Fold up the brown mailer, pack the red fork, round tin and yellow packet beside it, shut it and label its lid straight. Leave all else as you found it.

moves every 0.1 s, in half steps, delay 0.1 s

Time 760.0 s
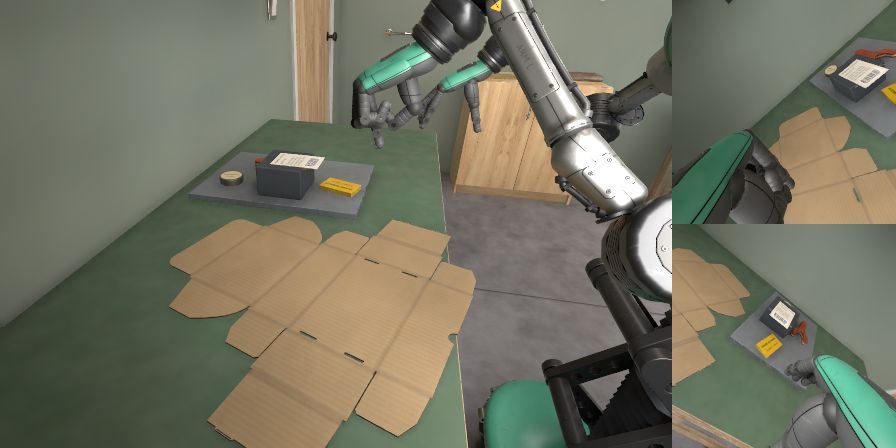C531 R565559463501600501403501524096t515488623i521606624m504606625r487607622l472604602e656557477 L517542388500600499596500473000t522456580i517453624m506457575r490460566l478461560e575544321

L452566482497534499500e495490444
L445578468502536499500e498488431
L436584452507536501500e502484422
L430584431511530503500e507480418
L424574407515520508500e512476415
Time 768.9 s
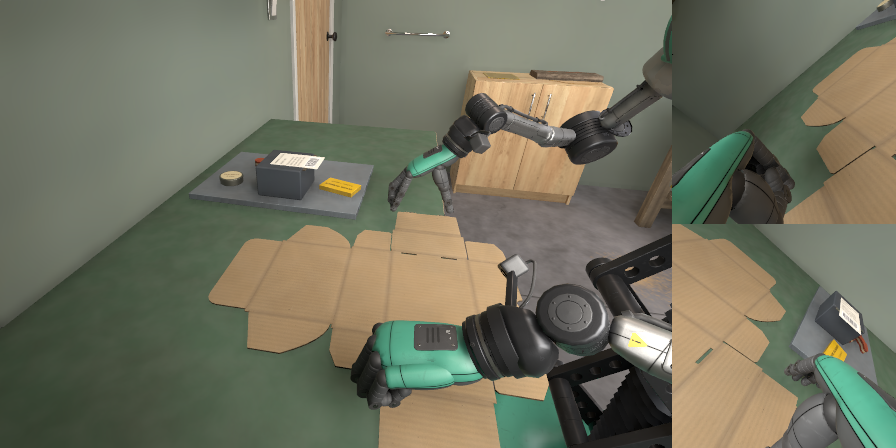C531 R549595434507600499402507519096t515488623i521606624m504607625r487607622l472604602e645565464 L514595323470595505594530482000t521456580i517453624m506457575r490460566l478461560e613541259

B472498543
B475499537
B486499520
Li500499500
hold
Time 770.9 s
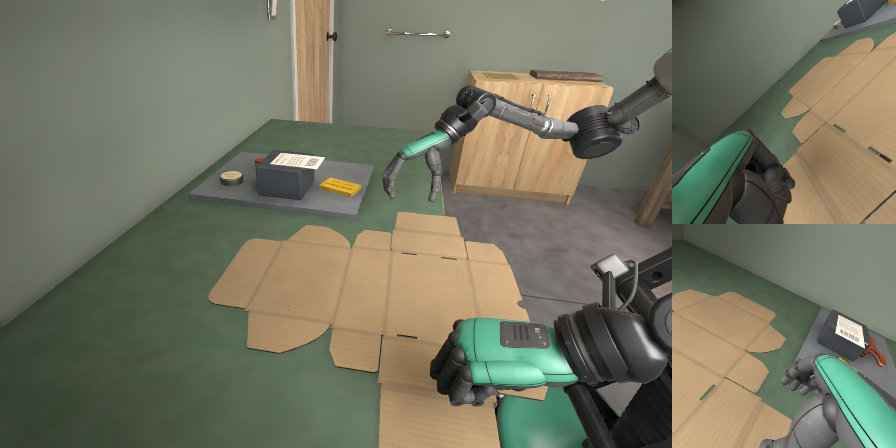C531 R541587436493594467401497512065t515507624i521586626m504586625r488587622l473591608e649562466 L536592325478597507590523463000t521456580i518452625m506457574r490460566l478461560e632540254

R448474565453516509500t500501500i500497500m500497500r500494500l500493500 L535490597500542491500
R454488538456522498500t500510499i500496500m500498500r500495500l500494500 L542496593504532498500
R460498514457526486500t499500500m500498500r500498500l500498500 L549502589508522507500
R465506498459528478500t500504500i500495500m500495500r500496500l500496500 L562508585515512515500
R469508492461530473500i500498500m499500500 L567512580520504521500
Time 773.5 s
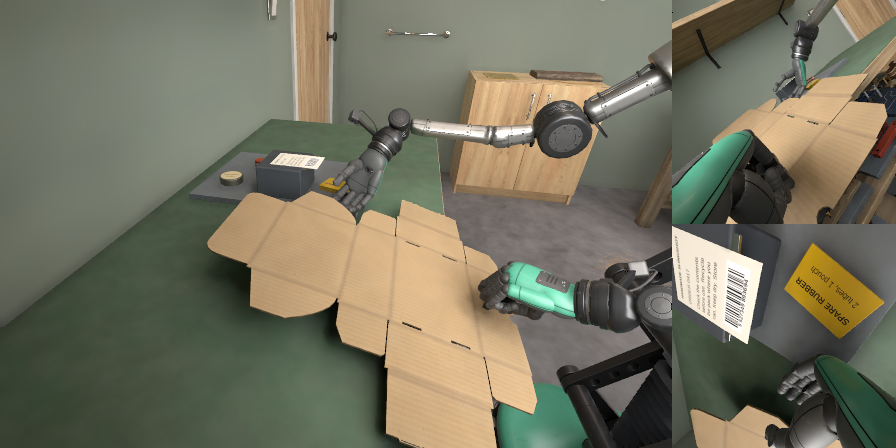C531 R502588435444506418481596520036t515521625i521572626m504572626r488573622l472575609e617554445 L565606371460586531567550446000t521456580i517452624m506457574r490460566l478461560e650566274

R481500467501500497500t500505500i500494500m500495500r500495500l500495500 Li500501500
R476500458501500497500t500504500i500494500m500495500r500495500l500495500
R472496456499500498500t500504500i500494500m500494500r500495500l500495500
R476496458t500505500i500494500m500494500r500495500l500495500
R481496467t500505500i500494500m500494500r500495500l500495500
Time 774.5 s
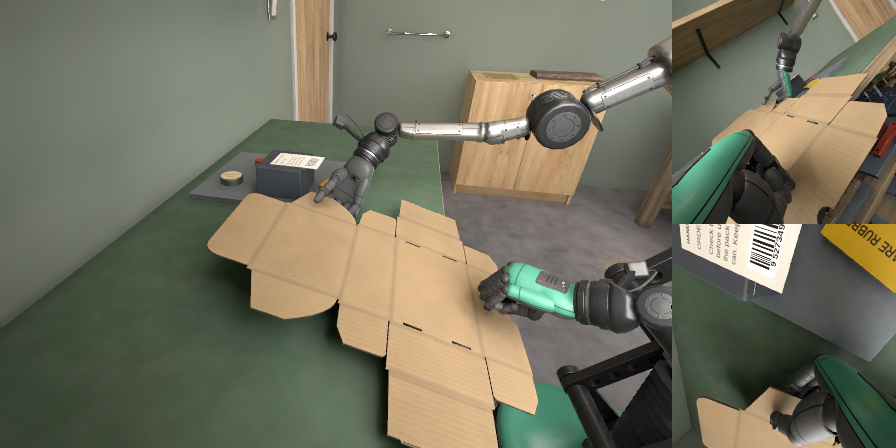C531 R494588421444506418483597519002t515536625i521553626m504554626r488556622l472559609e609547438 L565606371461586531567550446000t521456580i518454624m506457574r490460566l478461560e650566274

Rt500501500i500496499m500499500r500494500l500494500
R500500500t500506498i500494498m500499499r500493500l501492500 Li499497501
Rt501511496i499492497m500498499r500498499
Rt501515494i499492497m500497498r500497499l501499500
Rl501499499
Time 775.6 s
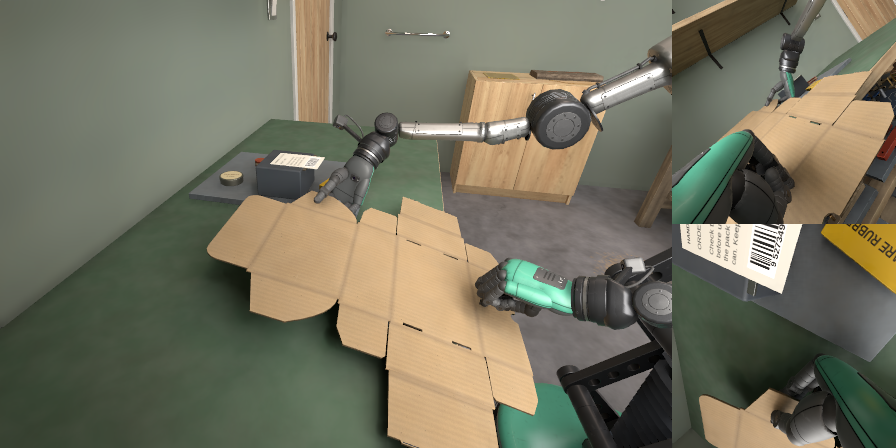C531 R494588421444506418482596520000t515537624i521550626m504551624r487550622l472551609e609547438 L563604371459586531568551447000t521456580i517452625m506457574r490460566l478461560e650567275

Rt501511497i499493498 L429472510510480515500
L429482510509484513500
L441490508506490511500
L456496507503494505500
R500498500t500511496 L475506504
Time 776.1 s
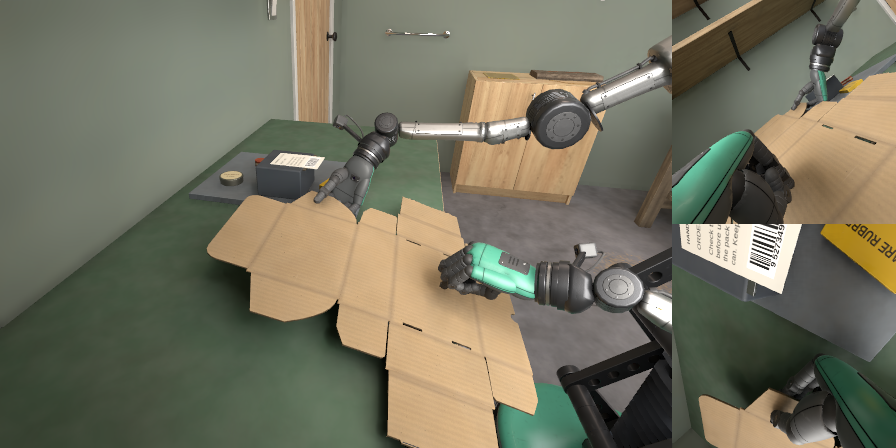C531 R494588421444506418482597520000t516537625i522551626m504551625r487550622l473551609e609547438 L545597374446578531568562461000t521456580i517452625m506457574r490460566l478461560e648573288

R500496500501498502500 L489514501
R500496500501498506500 L496520500
R502496499502500508500 L498522501i500501500
R504496498501500506500i499495498r501496498l501498499 L498524501
R506496499499500507500 L497526499
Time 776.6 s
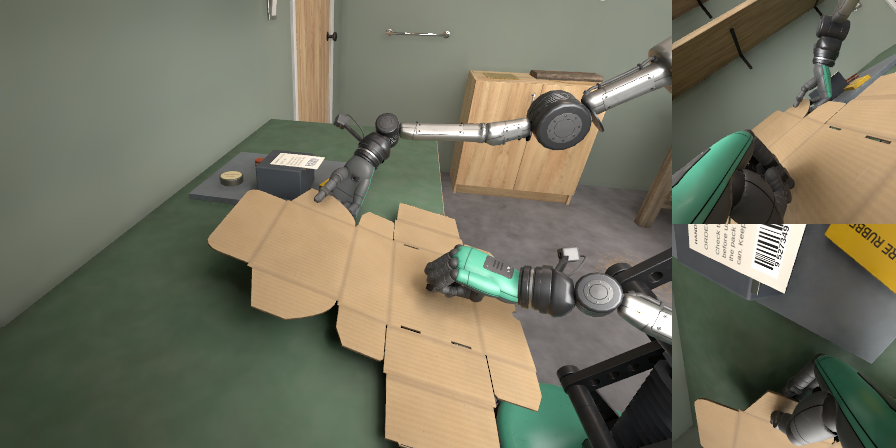C531 R494587421444505417479595521000t515536624i522549625m504551625r487551623l472553610e610548438 L542600375445577531567563462000t521456580i517452625m506457574r490460566l478461560e646574292

R506498499499500507500 L497526499i500501500
R505500497501500506500t501512496i499497499 L497526499
R504498498500500504500 L497524499
R505496497501498506500r501494497 L497524499
R512486498503496514500t502512496i500498499
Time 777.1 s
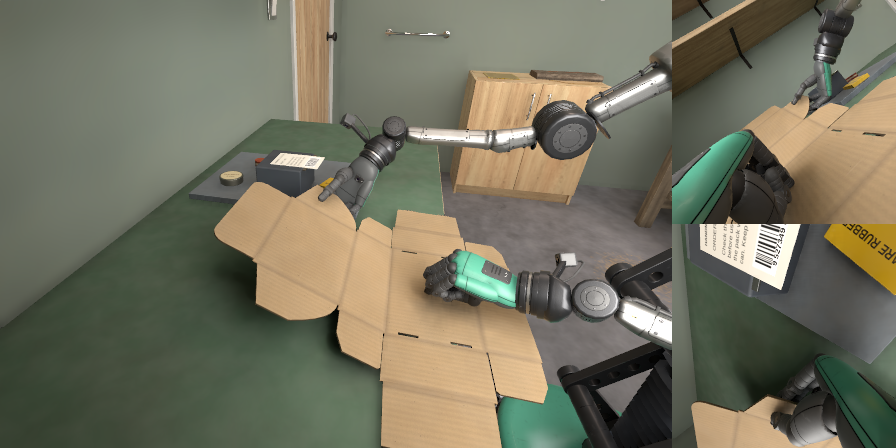C531 R496587421444503417472594522000t515536625i521549625m504551625r487552623l472554610e613553438 L541602375444577532567564463000t521456580i517451625m506457574r490460566l478461560e647575293

R521472498507494521500e539536514
R534458496512492532500e556542529 Li500502499
R545448492516488544500e568544539
R558448490519486549500e574544529 Li501503499
R564452489520486551500t502512497e575542517 L499518498i501505499
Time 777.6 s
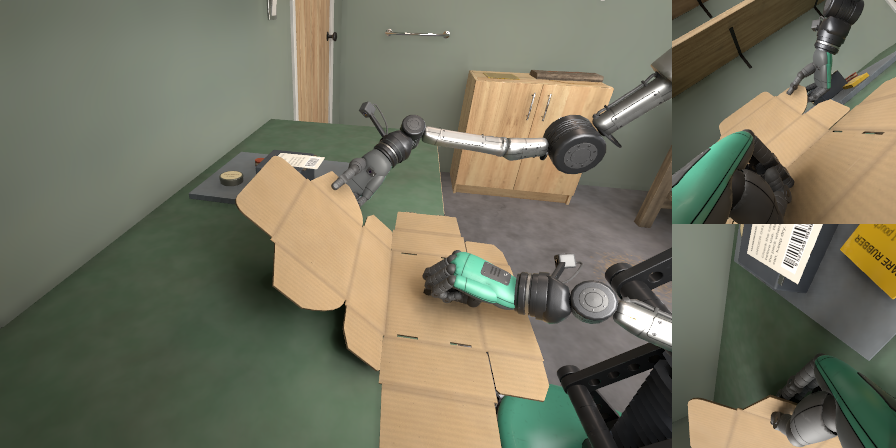C531 R503578420449497414447580528000t515536624i521549625m504552625r487553623l472555610e625562442 L541602375444577532567564463000t521456580i517451625m506457574r490460566l478461560e647575293

R569460489522486551500l502495498
R572466487524488551500 Li500504499
R577474487526490550500 Li500503499
R581482487526492550500
R583492486528494549500
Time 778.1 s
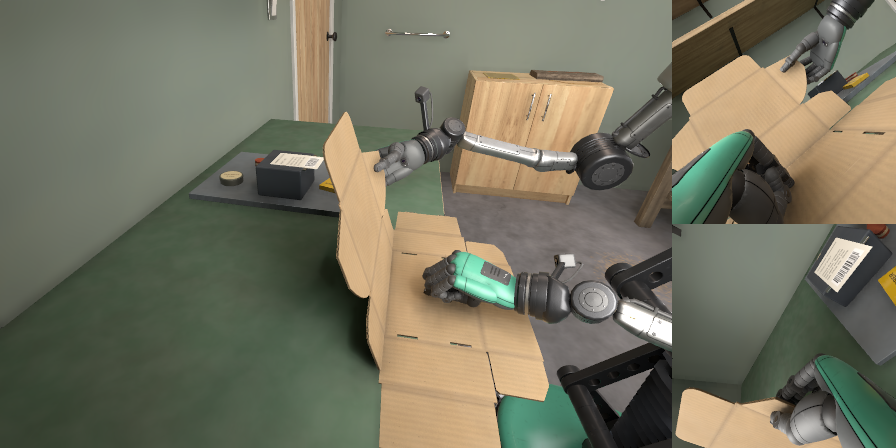C531 R521567416461495408415540534000t515536625i521549625m504552625r487553623l472554610e645572444 L541602375444577532567564463000t521456580i517452625m506457574r490460566l478461560e647575293

R586502487530496545500
R587512486533496541500
R588522488532498540500e587506493 Li501504499
R584532488531502538500r501492496l501497499e587502493
R578538489532504535500e581498487
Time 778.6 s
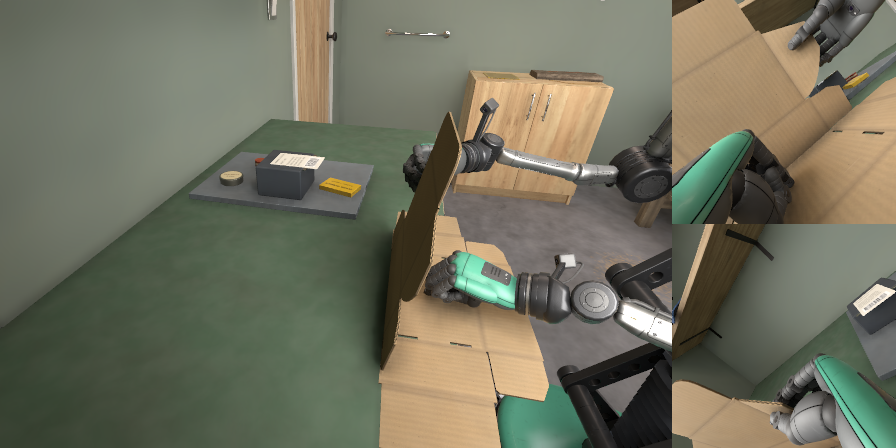C531 R544567412465505407407492535000t515536625i521549625m504552625r487554624l472553610e667576441 L541602375444577532567564463000t521456580i517451625m506457574r490460566l478461560e647575293

R563536492526504529500e565496486 Li500505498
R547530496519504519500e547494491
R524520499510502511500e526496498
R508510503e511498503
Rm500497498l501498499e503498505
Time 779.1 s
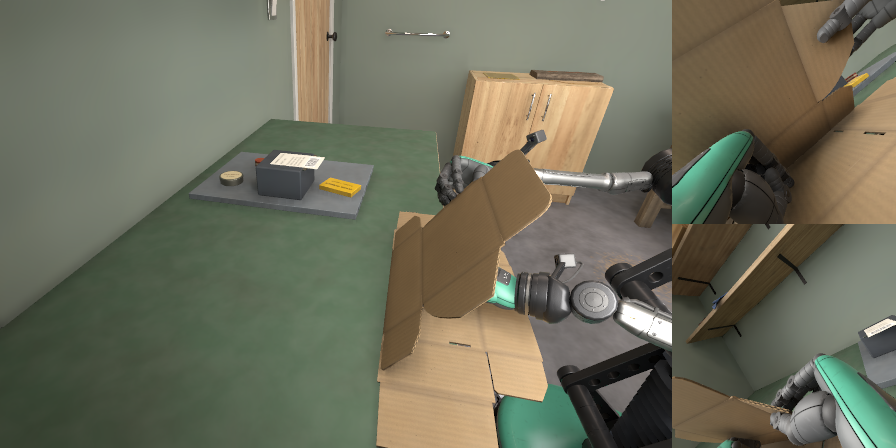C531 R558575409459515410413463533000t515535625i521549625m504552625r487554624l472553610e681576437 L541602375444577532567564463000t521456580i517451625m506457574r490460566l478461560e647575294

R500504504500500496500
hold
Rl500498499
R497502504500500496500t502510497i500499500m500498499r501493497l500499500
R487496505495498491500t501503499m500499500r500498499 Li501505498
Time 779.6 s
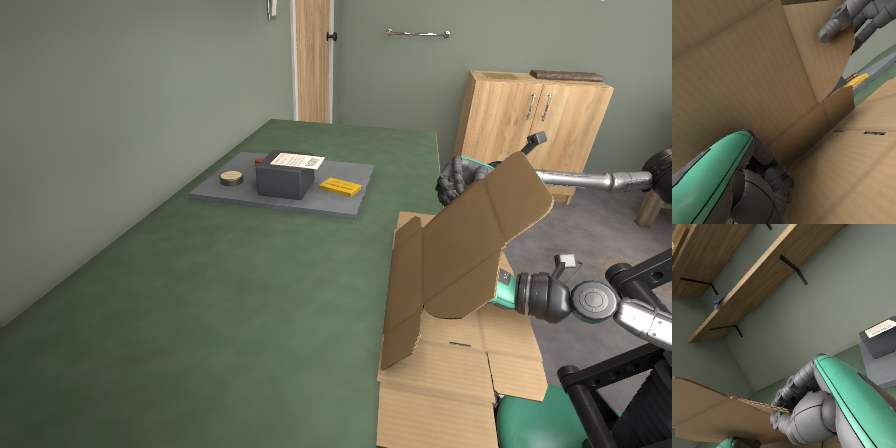C531 R558575409459515410413462533000t515535625i521549625m504552625r487554624l473554609e681576437 L541602375444577532567564463000t521456580i517451625m506457574r490460566l478461560e647575294

R474488507489498483500t500499500i500501500m500501500r500501500l500501500
R457482509483498475500t500499500 Li501505498
R444476509478496471500t500499500i500506501m500503500r500502500l500502500 Li501504499
R435476509477496469500t500499499i500505500m500503500r500503500l500502500
R430480509476498467500t500496499i501511500m500507500r501507499l499507500 Li501505498
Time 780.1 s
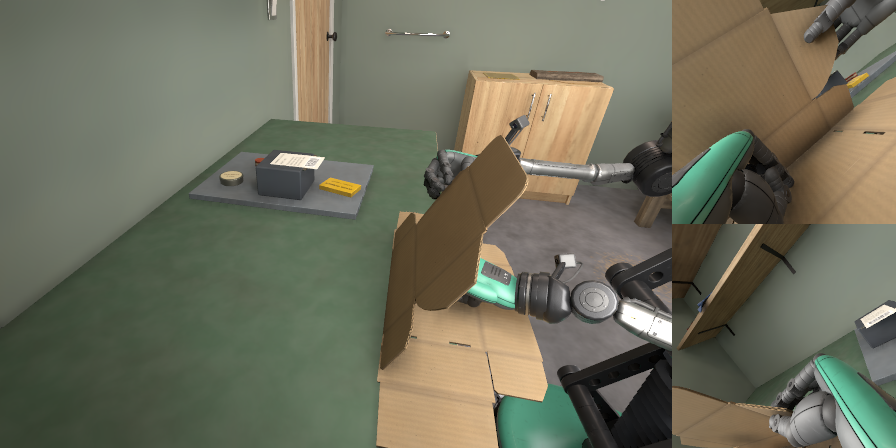C531 R551570411463510408408479534003t514532625i521547625m504554625r486556624l473555610e674574447 L541602375444577532567564463000t521456580i517451625m506457574r490460566l478461560e647575294

R428486513475500466500t501492499i500515500m500511500r501509499l498513500 Li501508497
R426490514475502466500t501488500i500519501m500514500r501512499l500518499
R425496512474502464500t500485500i500520501m500517501r501513499l500519499 L499518498i501507497
R427504511475504461500t500484500i500519500m500516500r500517499l500516499 Li501508497
R428510513476504458500i500514500m500514500r500513499l500511500 Li501509496
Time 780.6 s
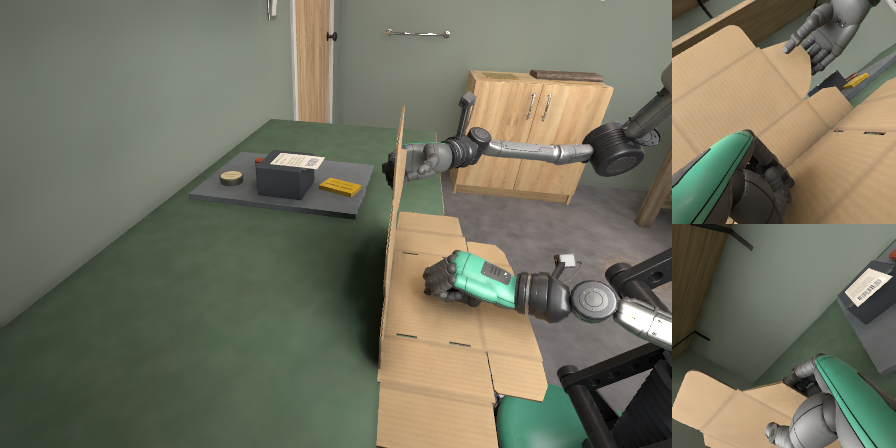C531 R532566414465499406407515534036t515520625i521570626m503571625r488570622l473576609e655569459 L541602375444577532567564463000t521456580i517451625m506457574r490460566l478461560e647575294

R431514516479506459500t500495500r500510499 Li501507497
R445518524483506464500r500504500 Li502509496
R464520535487504471500 Li501507497
R484518547492502481500
R499514555
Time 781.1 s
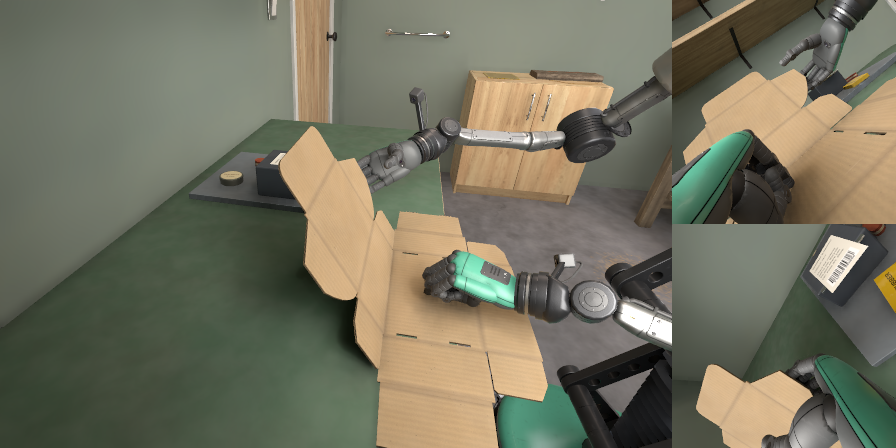C531 R517569420460494408419550532060t515509625i521584626m503585625r488585622l473587609e641562462 L541602375444577532567564463000t521456580i517452624m506457574r490460566l478461560e647575294

R507512548499500498500 Li501508497
R508510537 Li502509496
R504506521 Li502510496
Li502511495
hold
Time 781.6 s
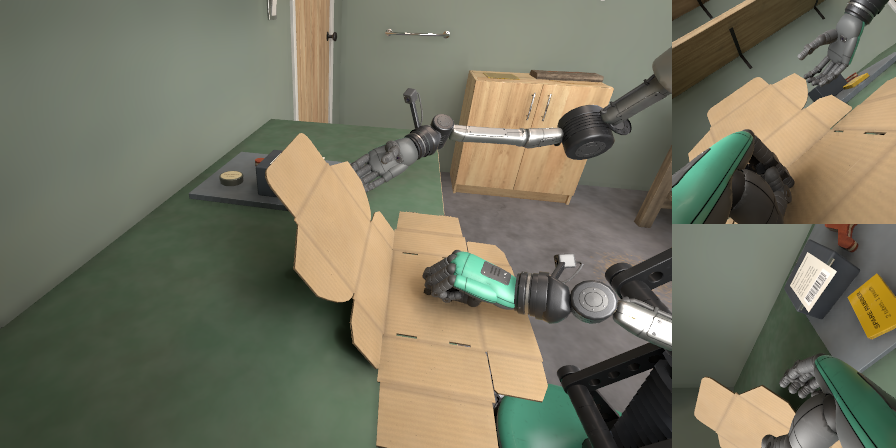C531 R519572430460494409421553531060t515509625i521584626m503585625r487585622l473587609e642562464 L541602375444577532567564463000t521456580i517451625m506457574r490460566l478461560e647575294

R497502499
R499504498502500499500 Li502510496
R502508499509494500500
R507514501520486499500
R510522502529478499500 Li501511495
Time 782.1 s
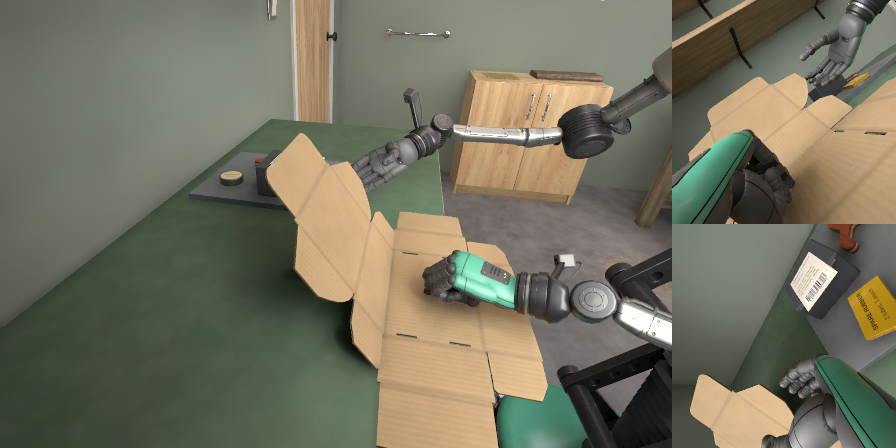C531 R519573430462498407420552531060t515509625i521584626m503585625r487585622l473587609e642561464 L541602375444577532567564463000t521456580i518452625m506457574r490460566l478461560e647575294

R513528500538474498500
R515532499545470499500 Li503514494
R517532498546468501500 Li502511495
R519534497545466499500
R518534495545468499500 Li502512495
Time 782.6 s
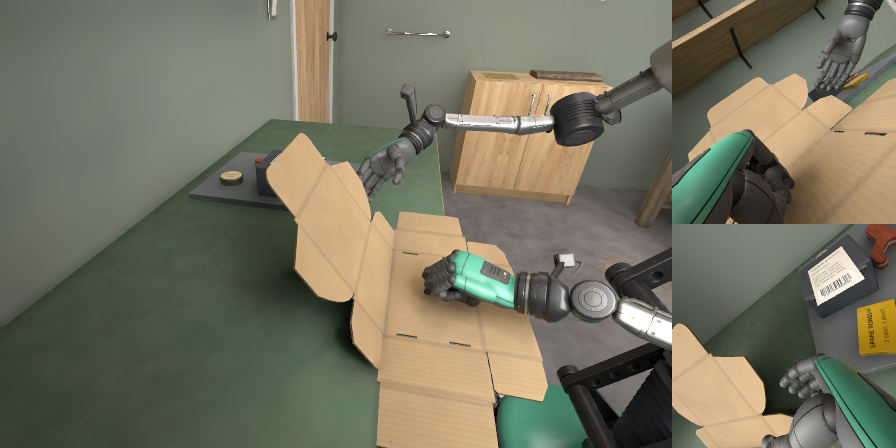C531 R525582430487533406413542527060t515509625i521584626m503585625r487585622l473587609e638556468 L541602375444577532567564463000t521456580i517452624m506457574r490460566l478461560e647575294

R515534490542472498500 Li502511495
R510534481536476499500
R507532469522484500500 Li502512494
R506530463512490501500 Li502511495
R518522466506496499500 Li501512495
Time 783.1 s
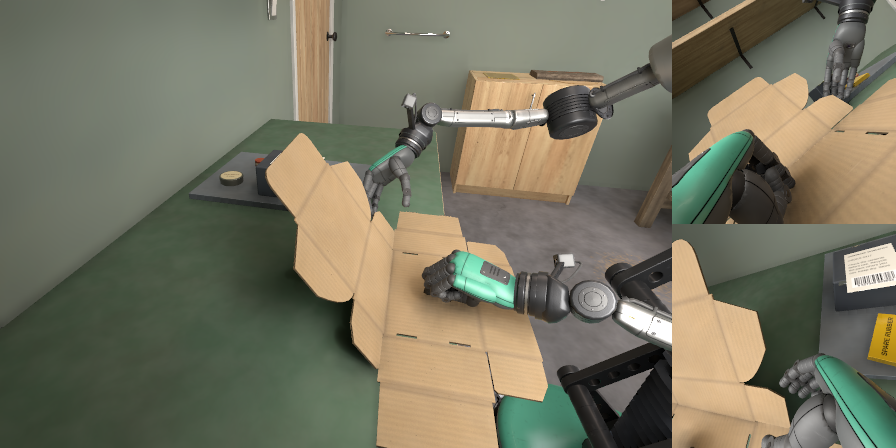C531 R529592426506559419409536519060t515509625i521584626m503585625r487585622l473587609e633552469 L541602375444577531567564463000t521456580i520452624m506457574r490460566l478461560e647575294

R535512473 Li500514494
R551502476 Li501511495
R555496476 Li503512494
R549488465 Li503512494
R538484453i500497500
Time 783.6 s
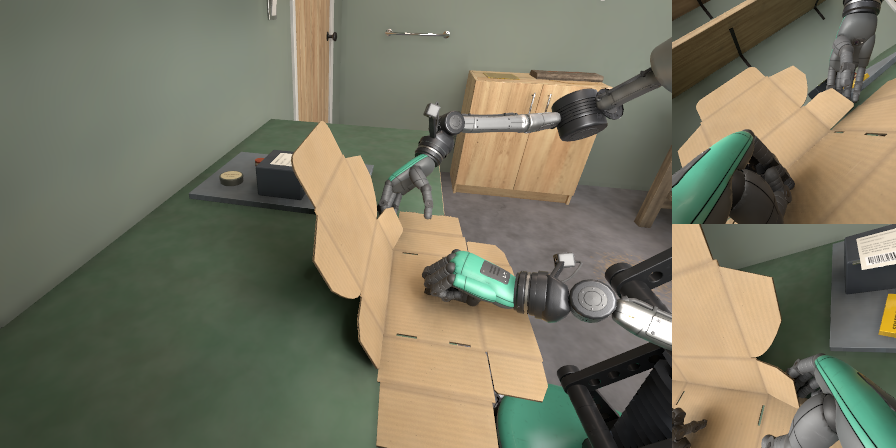C531 R540593419507561421409535519061t515509625i521587626m503585625r487585622l473587609e641554472 L541602375444577532567564463000t521456580i517453624m506457574r490460566l478461560e647575294

R523482441499504503500 Li502511495
R506486434500508504500i500497500
R492494432502514508500
R481506433502520512500i501497499 Li501513494
R474518441503524514500 L501518502494502492500i500512494
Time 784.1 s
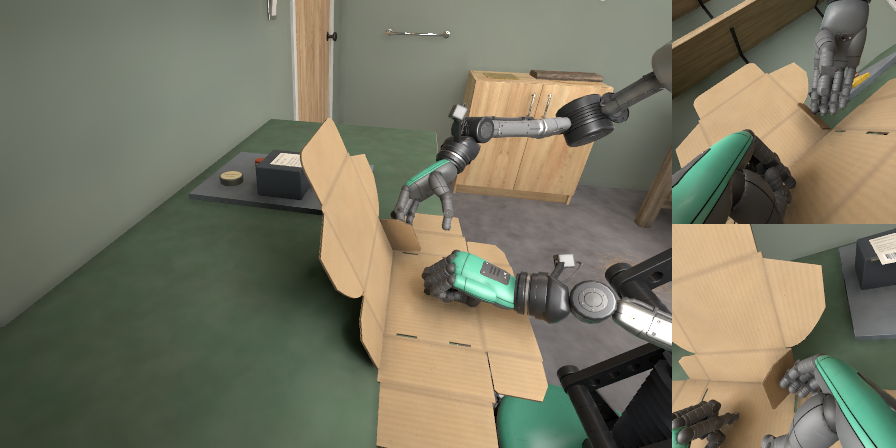C531 R543590405500562421409532525060t515509625i520584626m503585625r487585622l473587609e644557471 L541602375444577532567564463000t521456580i519453624m506457574r490460566l478461560e647575294

R470522450505524513500e494536449 L500518500488506486500i501513494
R471522461504522512500e494530454 L498518501484510479500
R478518475502516508500i500501501m501500500e497522463 L497520499480514474500
R497506499500500500500i500502501 L495520496477514469500i504514494
R517494520498486492500 L497522495476514467500i503513494
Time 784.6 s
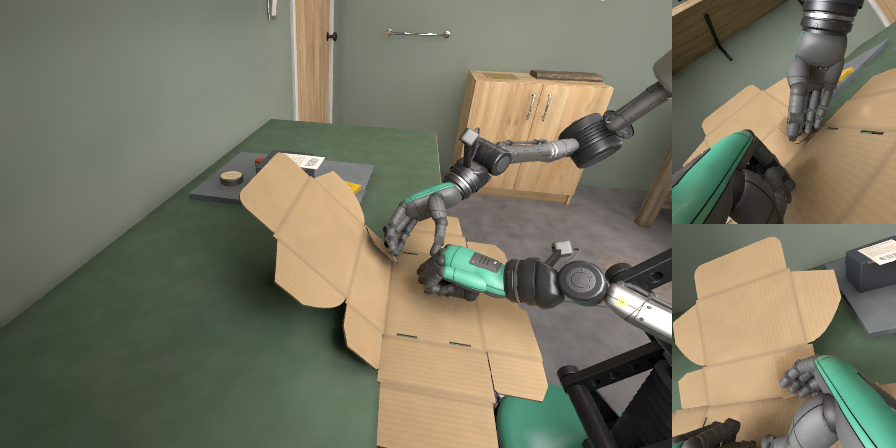C531 R536594393478563425412521543059t515509625i521583625m504584625r487585622l473587609e643565459 L540601376457586527571551451000t521456580i518455623m506457574r490460566l478461560e634569285

R535484541496474484500 L497522495474514468500i502510495
R546480553494468480500 L496522493474516468500i503511495
R544478567494470485500 L498522492474516468500i502509495
R540484576497478490500 L500524491475516470500
R534490575504488498500 L500524491477518474500i502508496
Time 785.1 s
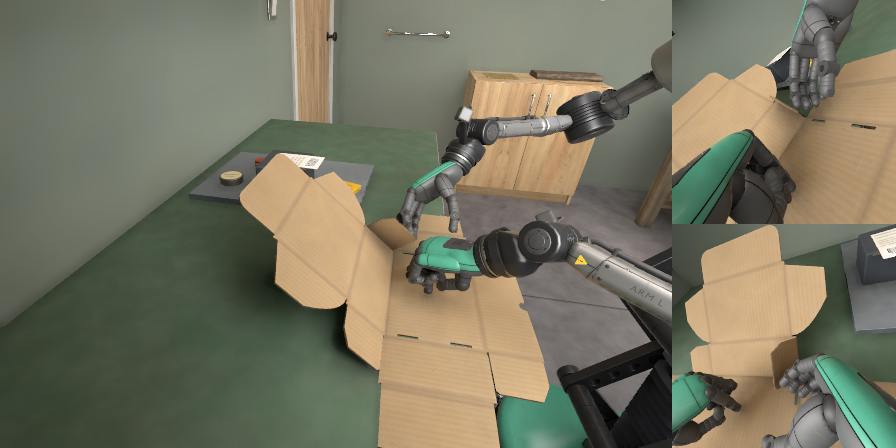C531 R547590406503561421408533523060t515509625i521584626m504584625r487585622l473587609e645556473 L539601376483598513572521434000t521456580i518458622m506457574r490460566l478461560e613556282

R531496563511494508500 L503522492480522479500i502507497
R533500537523496522500 L503520492485528490500
R537502510530498532500 L503518492491534496500i501504498
R540502490536498538500 L503518489494536501500i501503499
R542502480537498541500 L501518488495538503500i501502499
